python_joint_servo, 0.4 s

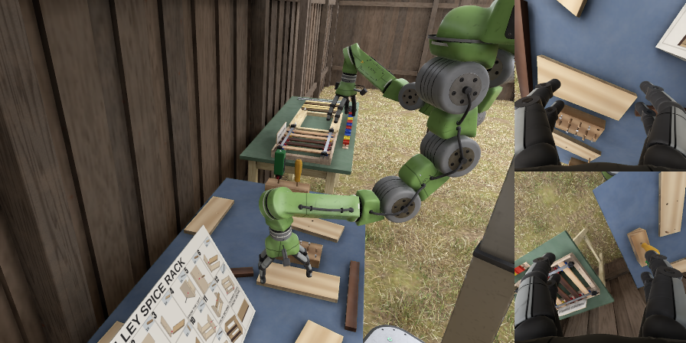R joints 5 16 73 27 120 149 23, 600 -240 365, 6 1 -100, -3 100 1, 126, tips 18 -74 147, 18 74 147, -18 74 147, -18 -74 147. L joints 49 -15 42 68 139 131 -48, 321 436 90, -2 -19 -98, 66 73 -15, 116, tips 18 66 147, 18 -66 147, -18 -66 147, -18 66 147. Torso joints 835. Base. Camera -160 1064 790, 63 -65 -43, -71 -70 3
right.servo_j([0.089, 0.286, 1.274, 0.472, 2.093, 2.598, 0.397])
right.gripper.move(0.126)
right.move_thumb(0.018, -0.074, 0.147)
right.move_index(0.018, 0.074, 0.147)
right.move_middle(-0.018, 0.074, 0.147)
right.move_ring(-0.018, -0.074, 0.147)
left.servo_j([0.863, -0.255, 0.735, 1.183, 2.422, 2.287, -0.834])
left.gripper.move(0.116)
left.move_thumb(0.018, 0.066, 0.147)
left.move_index(0.018, -0.066, 0.147)
left.move_middle(-0.018, -0.066, 0.147)
left.move_ring(-0.018, 0.066, 0.147)
torso.move(0.835)
base.move(0.000, 0.000, 0.000)

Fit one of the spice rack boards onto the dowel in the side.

right.servo_j([0.089, 0.286, 1.273, 0.472, 2.093, 2.597, 0.398])
left.servo_j([1.059, -0.247, 0.683, 1.244, 2.422, 2.277, -0.468])
left.gripper.move(0.117)
